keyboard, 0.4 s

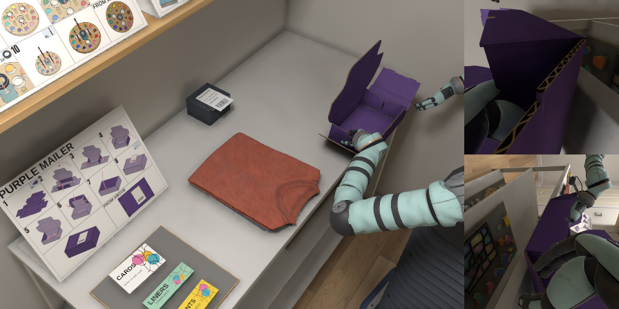R 677 1091 1292, -52 73 44, -71 -9 -69, 32, tips 13 17 104, 18 61 105, 4 62 105. L 376 1113 1127, -57 69 45, -59 4 -80, 0, tips 12 -34 104, 18 -43 105, 3 -44 106. Base. Camera 1140, 0 72 69, 100 0 0

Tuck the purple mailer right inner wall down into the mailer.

R> a3 f32 w16 i8 e1 j10 L> thumb 1 1 2 index 0 -1 0
